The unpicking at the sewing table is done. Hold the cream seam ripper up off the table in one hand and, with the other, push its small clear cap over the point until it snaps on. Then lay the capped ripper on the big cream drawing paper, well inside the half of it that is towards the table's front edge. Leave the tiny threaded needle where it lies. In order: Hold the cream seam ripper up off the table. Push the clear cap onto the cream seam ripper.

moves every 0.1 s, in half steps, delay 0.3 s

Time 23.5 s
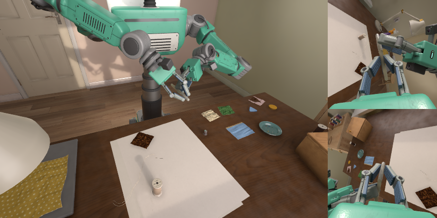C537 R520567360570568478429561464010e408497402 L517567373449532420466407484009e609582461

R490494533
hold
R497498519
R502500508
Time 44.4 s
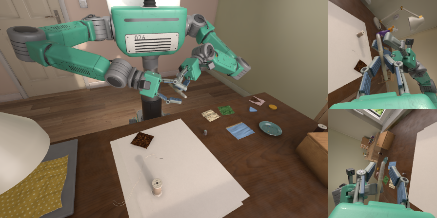C537 R517567363595527486471594482036e386537395 L515568375446532422466407485009e608583462

R420486479496500509500 L499506502503500495500
R416488478495500512500 L499512502505502488500
R412492477495500514500 L500520502507502480500
R412494477495500514500 L500530502510502475500
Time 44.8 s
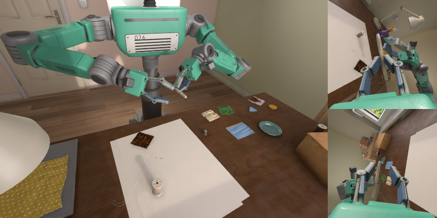C537 R504565359594530485468593480036e376541399 L515568375446533422465407485010e608583462

R422496478493500512500 L498536500511504470500e492476477
R436498483495498512500 L498538499513504468500e487476472
R454498489496498509500 L500540498512504466500e482474469
R470496495498500507500 L499542496512504466500e480476470
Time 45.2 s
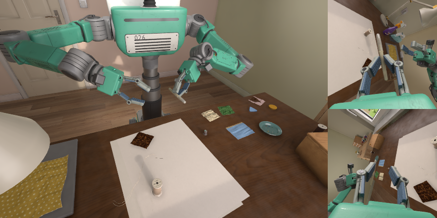C537 R485563353591538483459588477036e364541405 L515574375451545425451415480010e609578459

R487496499 L497542497513504468500e475474467
L497542497515504467500e471476466
L497544495514504466500e465478466
L494546493512504466500e461480467
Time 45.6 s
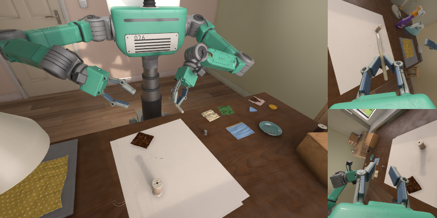C537 R475563351589543483454585474036e358541409 L514583374463563432431432475010e605573453

L494546491512504466500e457484468
L496548493512504466500e453488468
L496552491512504466500e451488469
L494558491513504468500e448494472
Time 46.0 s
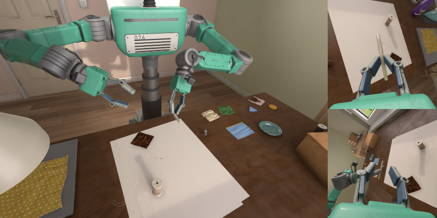C537 R475564351589543483454585474036e358541409 L513594372479577440416454472010e599568446

L492564492513504468500e442498473
L494570491513504468500e436506477
L494572491510504473500e442514484
L495568495506502482500e454518491
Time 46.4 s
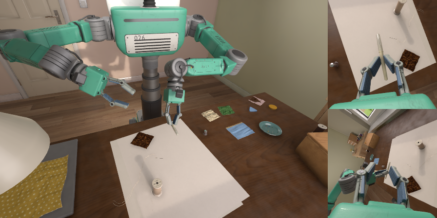C537 R475564351589543483454585474036e358541409 L511607370497585448406480472010e588566440

L500548498503500489500e470516497
L500526502e486512501
L501512504
L500506502
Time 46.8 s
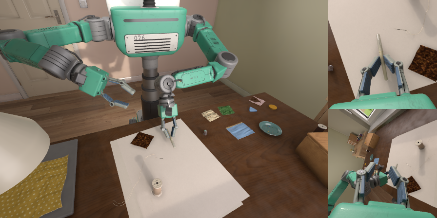C537 R475564351589543483454585474036e358541409 L510622367512588454404499473010e577568436

hold
hold
hold
hold
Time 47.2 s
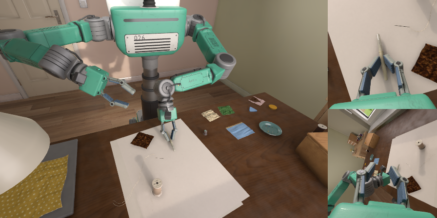C537 R475564351589543483454585474036e358541409 L510626367513588454404500473010e575570437

L503496503
L505496503
hold
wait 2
L500496502500500500512
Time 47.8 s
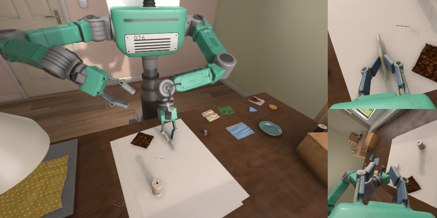C537 R475564351589543483454585474036e358541409 L510626367513588454404500473010e576570437

hold
hold
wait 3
L500494502
L501486504
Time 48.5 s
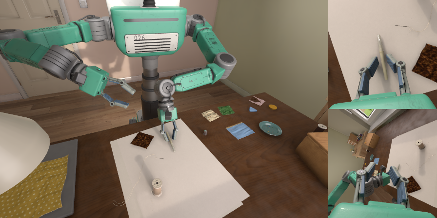C537 R475564351589543483454585474036e358541409 L510625367513588454404500473022e576570437

L501470504
L501452506e503484495
L499434513e505478495
L495418522e506466492
L494414526e506464492
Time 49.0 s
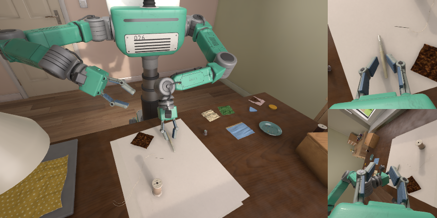C537 R475564351589543483454585474036e358541409 L510623368513588454404500473022e576568436

L495424530e504468493
L494442526500500500500e500474494
L495460520e495486495
L497474513e495492497
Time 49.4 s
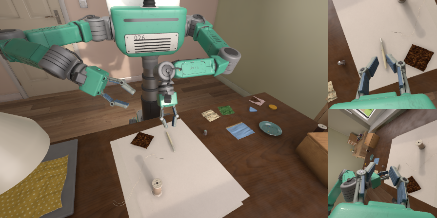C537 R475564351589543483454585474036e358541409 L509607371513588454404500473022e578562435

hold
hold
hold
hold
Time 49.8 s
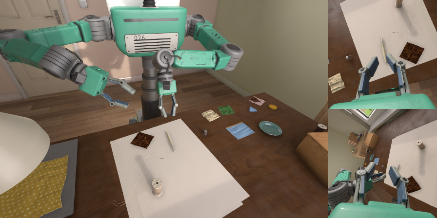C537 R475564351589543483454585474036e358541409 L508598375513588454404500473022e579558434

hold
hold
hold
hold
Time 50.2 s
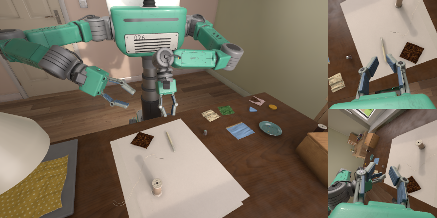C537 R475564351589543483454585474036e358541409 L508598375513588454404500473022e579558434

hold
hold
hold
hold
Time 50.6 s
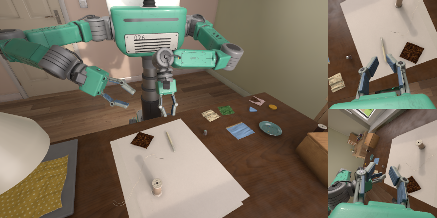C537 R475564351589543483454585474036e358541409 L508598375513588454404500473022e579558434

done
